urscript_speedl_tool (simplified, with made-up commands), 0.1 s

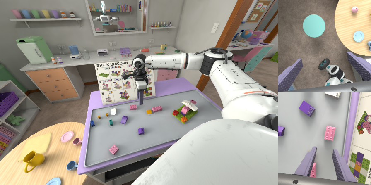R 7 440 445, 1 100 -1, -19 1 98, 46. L -510 352 -239, 0 100 0, -7 0 100, 128. Base. Head -37 40. Camera 532, 0 65 76, 100 0 0

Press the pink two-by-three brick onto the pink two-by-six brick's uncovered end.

right: speedl(in_tool([0.111, 0.020, 0.082, 0.02, -0.02, 0.12]), a=5)
right: rq_move(164)
left: speedl(in_tool([0.000, 0.000, 0.000, 0.00, 0.00, 0.00]), a=5)
left: rq_move(0)
set_base([0.000, 0.000, 0.00])
set_head([0.00, 0.00])
